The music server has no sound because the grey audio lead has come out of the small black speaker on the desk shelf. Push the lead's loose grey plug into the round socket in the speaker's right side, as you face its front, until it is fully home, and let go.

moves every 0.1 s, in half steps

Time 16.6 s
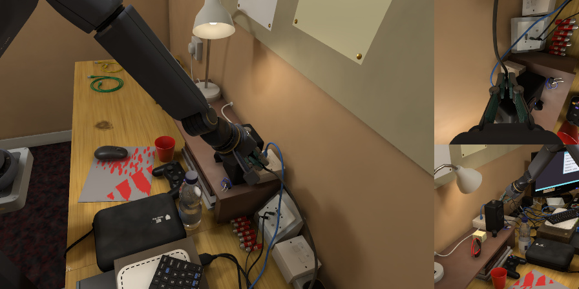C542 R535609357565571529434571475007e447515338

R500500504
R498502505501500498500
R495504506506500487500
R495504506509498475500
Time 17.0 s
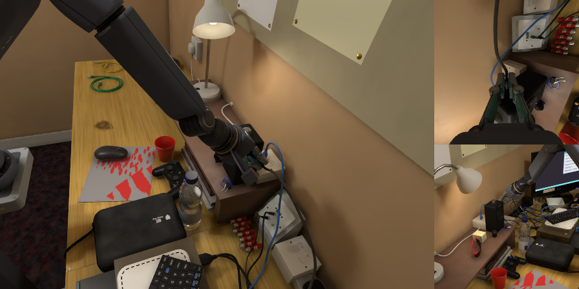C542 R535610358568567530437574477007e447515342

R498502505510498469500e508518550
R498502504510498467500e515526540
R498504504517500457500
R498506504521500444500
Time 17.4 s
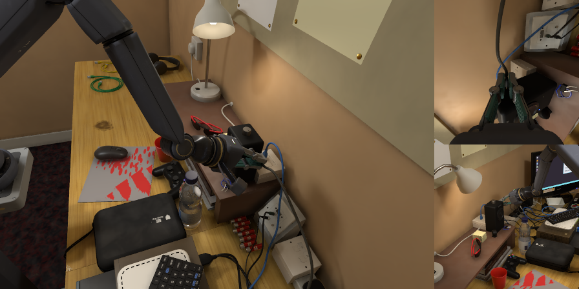C542 R534610359581548535455588483007e451522350

R497504501514500454500
R498502499506500481500
hold
hold
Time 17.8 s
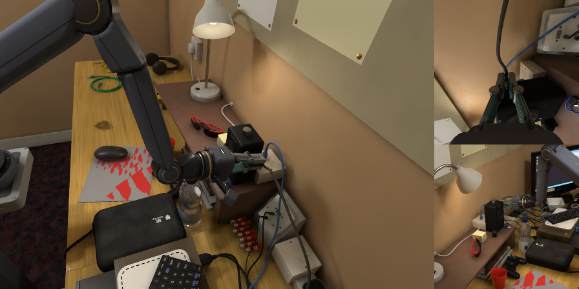C542 R534611359590522538479597492007e457529352

R497508503521504507500
R497514503532506512500
R500502504485494495500
R502490505439484479500
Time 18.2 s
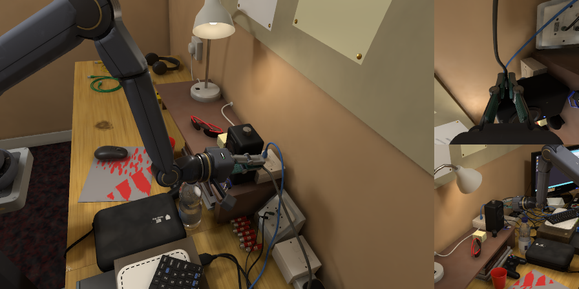C542 R534611359590521539478597498007e457530351

R498502505486496496500
R495520502546512519500
R498508504506502505500
R502492505448486483500
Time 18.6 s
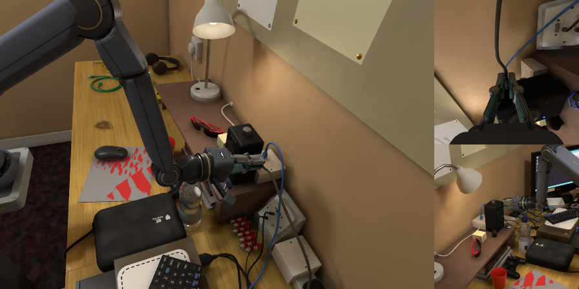C542 R534611359590521538478598497007e457530351

R498504504488496497500
R495520502546512519500
R498508504506502505500
R500492504448486483500
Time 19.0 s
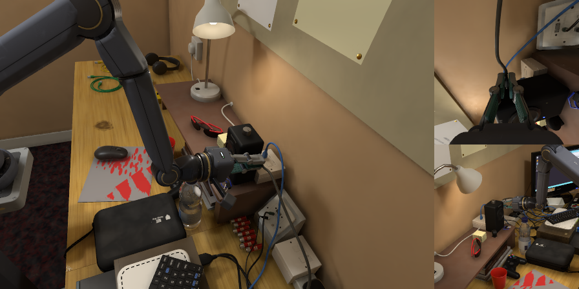C542 R534611359590520538477597502007e457530351

R498504504489496500500
R495518502547512521500
R498508504507502503500
R500492504449486481500
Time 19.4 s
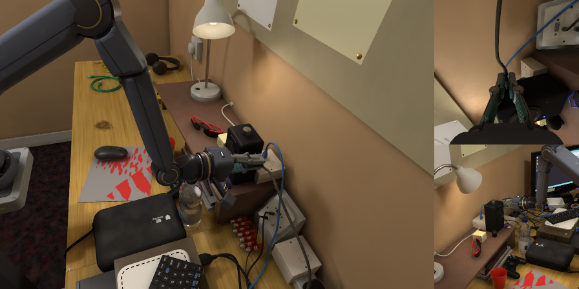C542 R534611359590521538478598497007e457530351

R498504504487496499500
R495518502546510521500
R498508504507500503500
R500492504449488481500
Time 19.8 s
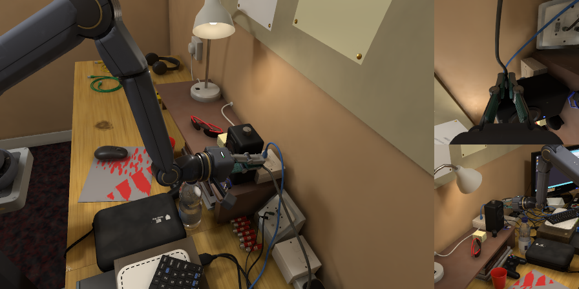C542 R534611359590521539479598497007e457530351

R498504504487498499500
R495518502546510521500
R498508504506500505500
R500494504448488483500
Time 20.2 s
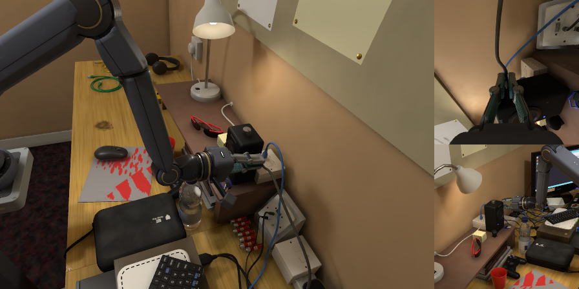C542 R534611359590521538478598497007e457530351

R498504504490496498500
R495520502546510519500
R497508503505500504500
R500494504448488483500
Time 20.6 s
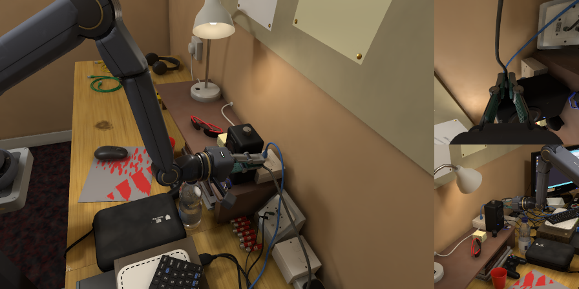C542 R534611360590521538479598496007e457530352

R498504504489498500500
R495520502547510521500
R497508503506500505500
R500494504448488483500
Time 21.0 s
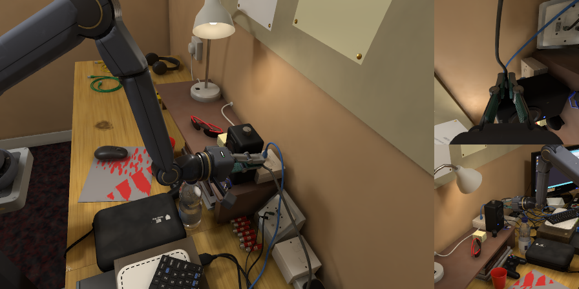C542 R534611360590521538478598496007e457530352

R497504503490498498500
R496518500546510519500
R497508501506500505500
R499494502448486483500
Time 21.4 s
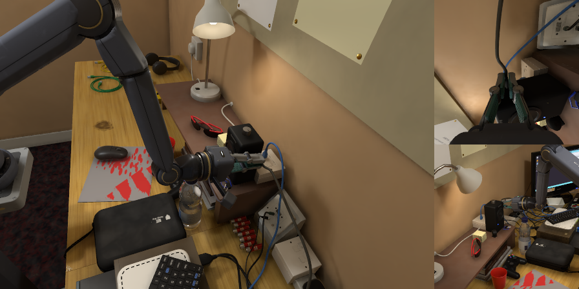C542 R534611360590520538477597502007e457530352

R497504503489496500500
R494518499546512521500
R497508501506502505500
R499494502448486483500
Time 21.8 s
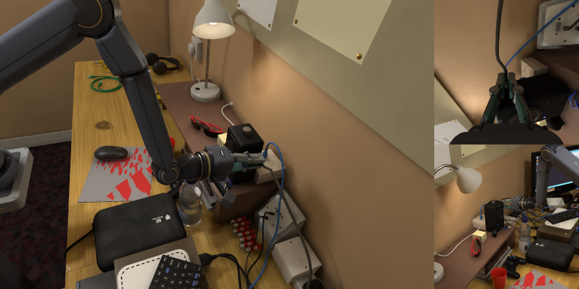C542 R534611360590521538477597502007e457530352

R497504503490496498500
R493518501546512519500
R497508501506500505500
R499494502450486484500
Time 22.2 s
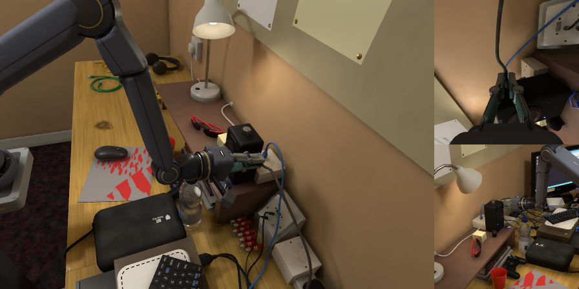C542 R534611360590521538479598497007e457530352

R497504503489496500500
R493518501546512521500
R497508501507502503500
R499494502450486484500
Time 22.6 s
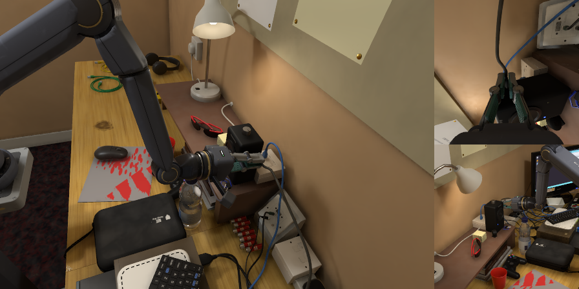C542 R534611360590521538479598497007e457530352

R497504503489496500500
R493518501546510519500
R497508503505500502500
R499494502448486483500
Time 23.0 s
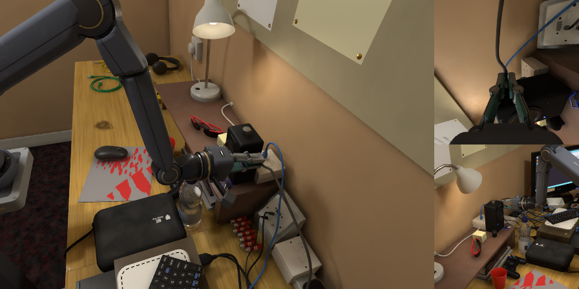C542 R534611360590521538479598496007e457530352

R497504503489496500500
R493518501547512521500
R497508501506502505500
R499494502448486483500
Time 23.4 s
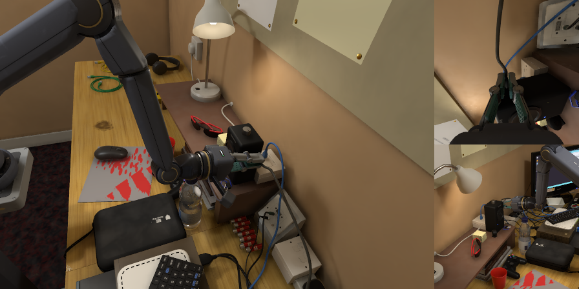C542 R534611360590521538479598496007e457530352

R497504503490496498500
R494520499550512520500
R496514500529506513500
R499500502480494495500e495494502
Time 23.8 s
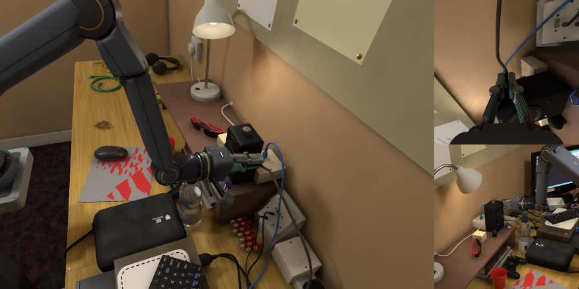C542 R534612360590520539476597504007e457531351

R499498502473494492500e494494508
hold
hold
R495512502519504511500
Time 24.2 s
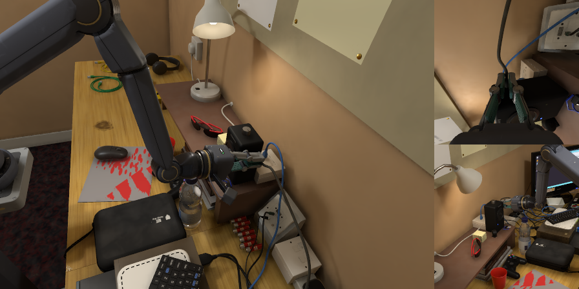C542 R534611360590521538480598493007e457530352

R494514504531508514500
R496502505484496497500
R500492504441484480500
R497504503488496497500
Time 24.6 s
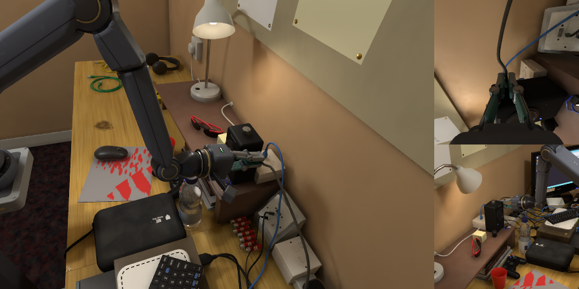C542 R534610361590522538483597484007e456529354

R495518502546510521500
R497508503506500505500
R498494504448486483500
R497504503487496499500
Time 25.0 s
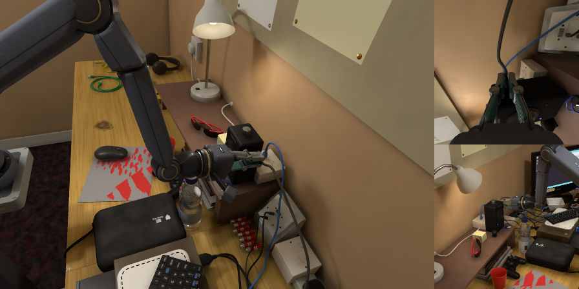C542 R534610361590522538483597484007e456529354

R493518501546510521500
R497508503507500503500
R498494504450488484500
R497504503489496500500
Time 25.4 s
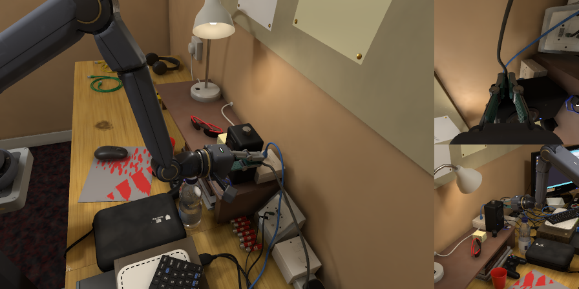C542 R534610361590521538481598490007e456529354

R495518502546510519500
R497508503506500505500
R500492504448486483500
R497504503490496498500
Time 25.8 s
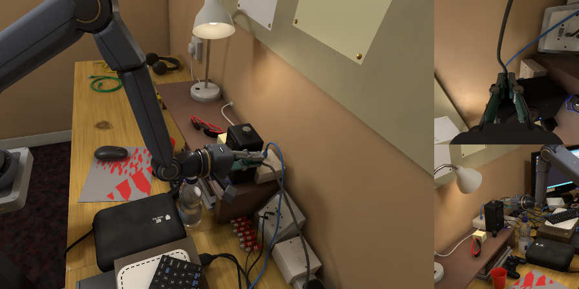C542 R534610361590522538483597484007e456529354

R495518502546512519500
R497508503506502505500
R500494504447486482500
R498498504467490490500
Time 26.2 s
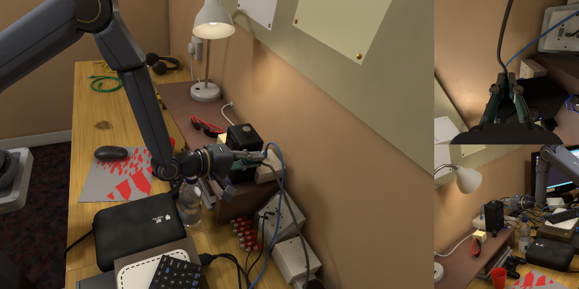C542 R534610361590522538483597483007e456529354

R497510501515502507500
R497512501522504510500
R497508501
hold
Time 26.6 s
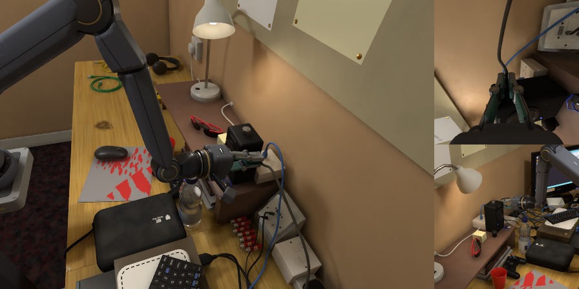C542 R534611361590521538480598493007e457530353

hold
R499502497
R500500496497500501500
hold
R500500496499500502519
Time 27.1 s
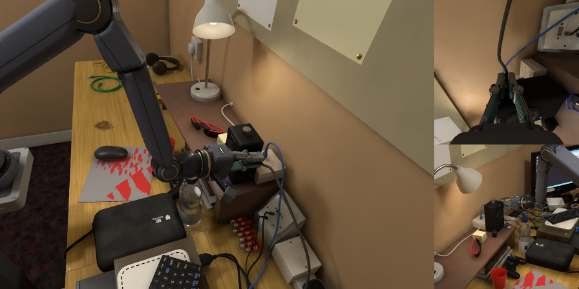C542 R534611360590522538479598492007e456530352

R499500497
hold
hold
hold
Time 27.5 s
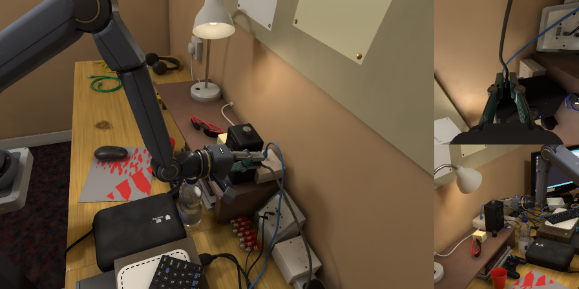C542 R533611360590523538479597492015e456529352

hold
hold
hold
hold
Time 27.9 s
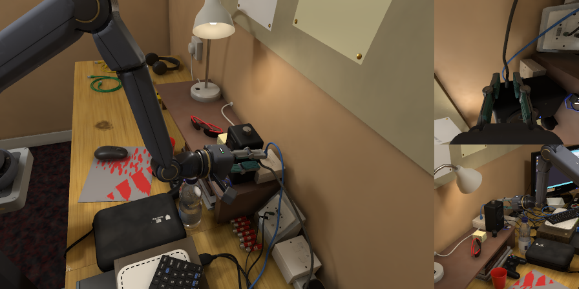C542 R533611360590523538479597492026e456529352

hold
hold
hold
R500500500500502500500
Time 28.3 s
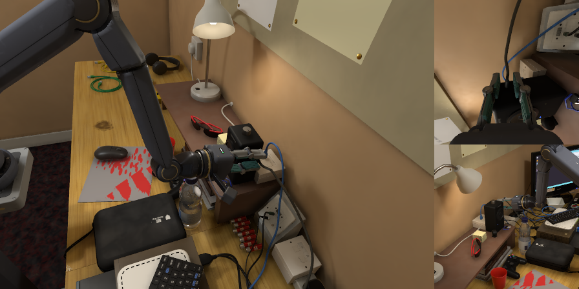C542 R534611360590523538479597492026e456529352

R502500501500504500474
hold
hold
hold
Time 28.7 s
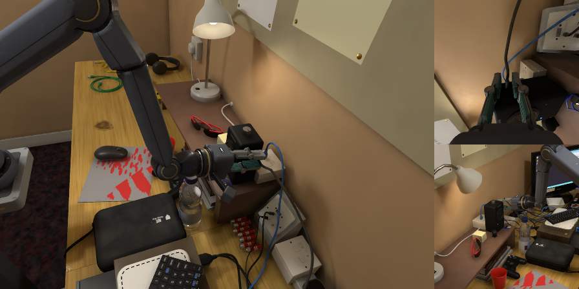C542 R534611360590523537479597492017e456529353

hold
hold
hold
hold
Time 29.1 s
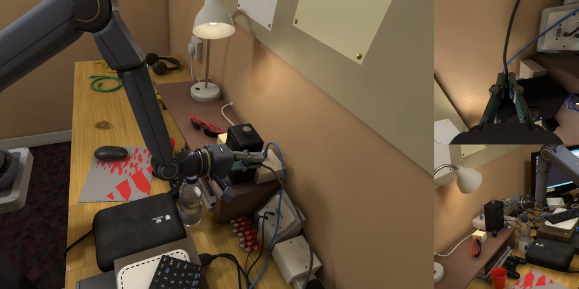C542 R534611360590523537479597492007e456529353

hold
hold
R500500500504502502500
R497508501523506508500
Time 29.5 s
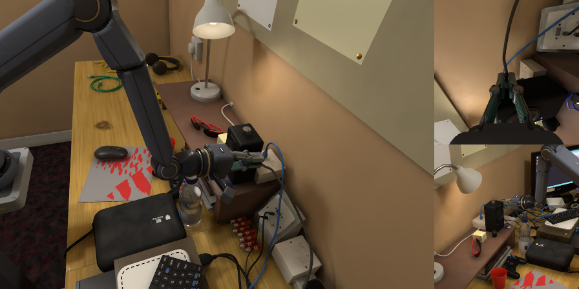C542 R534611360590523536478597494006e456529353

R497514503531508510500
R498502504483496494500
R502492505440484482500
R498504504487496499500
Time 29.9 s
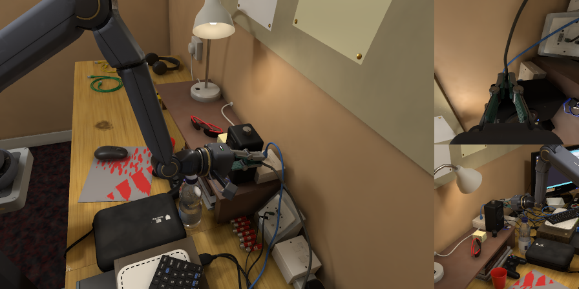C542 R534610360590523536482597484006e455529355

R495518502546512519500
R498508504507500503500
R500492504448486483500
R498504505487496499500
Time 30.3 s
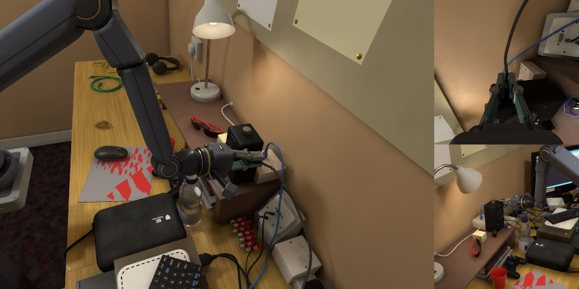C542 R534610360591523536482597484007e455529355

R494518504546512519500
R498508504507500503500
R500494504450486484500
R498504505489496500500
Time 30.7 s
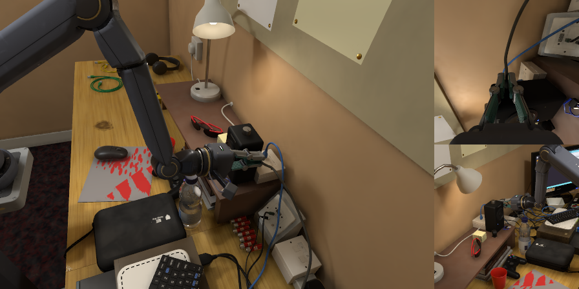C542 R534610360591522536482597484007e455529355

R494518504546512519500
R496508505507500503500
R500494504449486486500
R498504505489496500500
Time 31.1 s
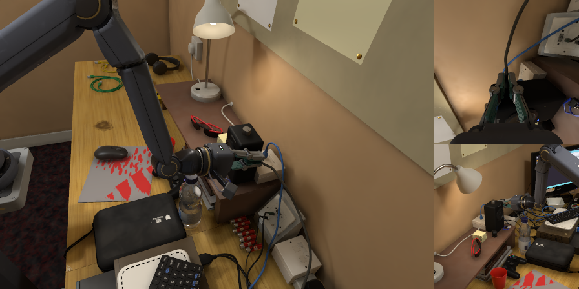C542 R534610361591522536482597484007e455529355

R494518504546510519500
R497508503507500503500
R500492504447486482500
R500498504467492491500e492496512
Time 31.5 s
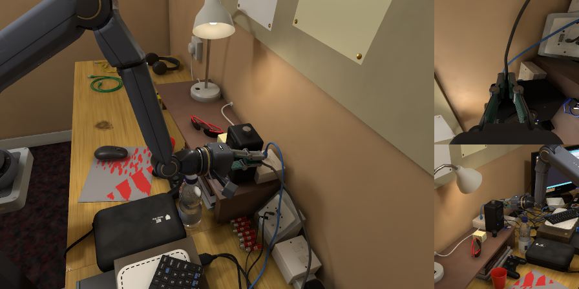C542 R534610361591522536483597483007e455529355

R497510503515504507500e505500485
R497508501523504508500e507502484
R499502502508500506519
hold
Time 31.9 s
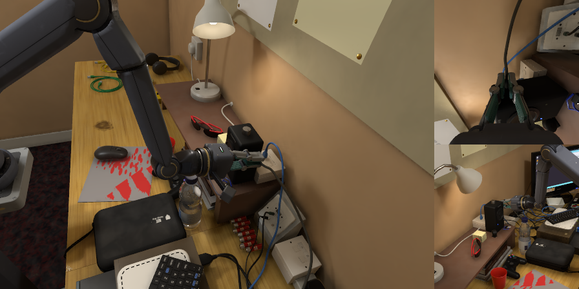C542 R534611361591523536479597493007e456529353

hold
hold
hold
hold
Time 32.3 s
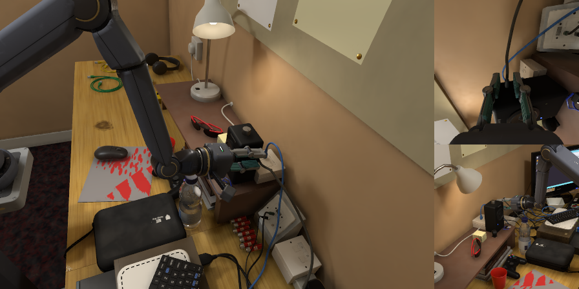C542 R534611361590523536478597492026e456529353

hold
hold
R486496492
R470492484
R462486478499500502500
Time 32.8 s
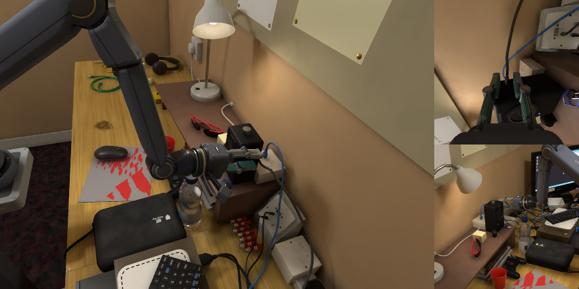C542 R531610360590523536478597492026e455527352

R462480476497500507507
R472474481494500517500
R483470484490500526513
R487468485489500530500
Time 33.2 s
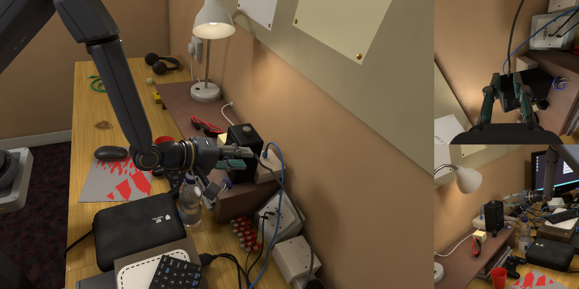C542 R524604355587535535467593488027e446516349

R487466485490500531517
R487466485490500531500
R488466483489498530508
R488468483489498528500
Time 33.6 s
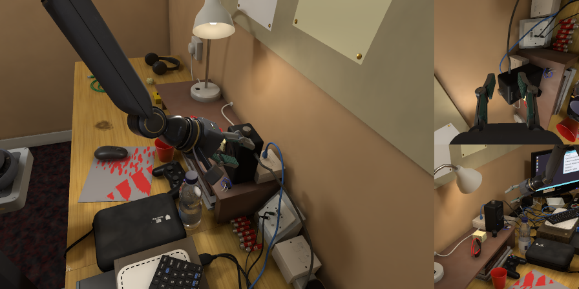C542 R521597352576557532446582481048e433505343

R489470486489500528507
R491472487491500525500
R492472488491500520500e477488496
R493478490492500518503
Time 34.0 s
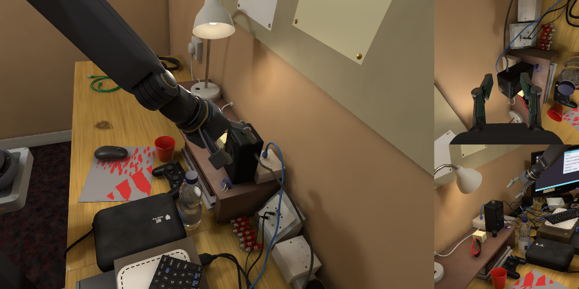C542 R519590348564572527432569475055e426500338

R493484492494500517500
R493488492496502514500
R495494496497502507500
hold
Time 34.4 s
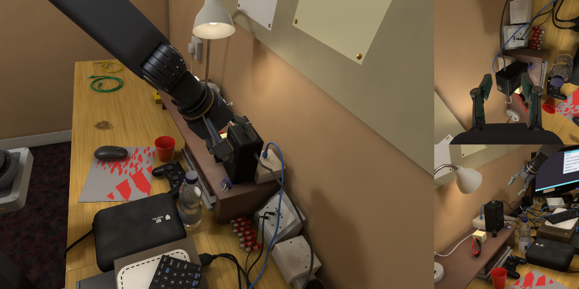C542 R517587347557578524426562474058e424500341

hold
hold
hold
hold
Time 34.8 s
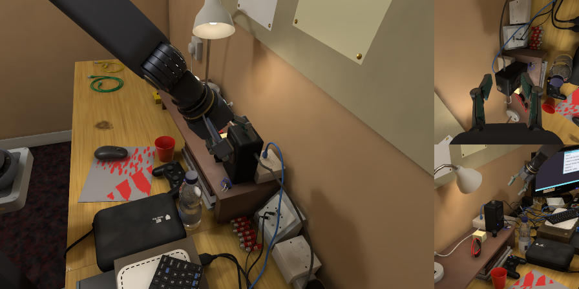C542 R517587347557579524426562474058e424500341

hold
hold
hold
hold
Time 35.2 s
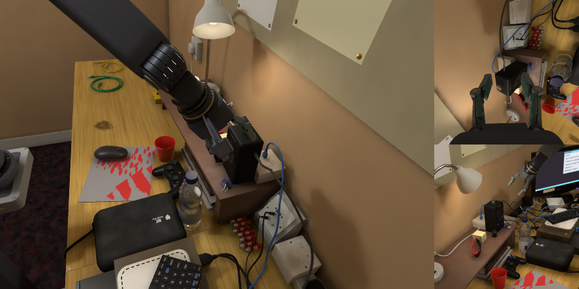C542 R517587347557579524426562474058e424500341

done
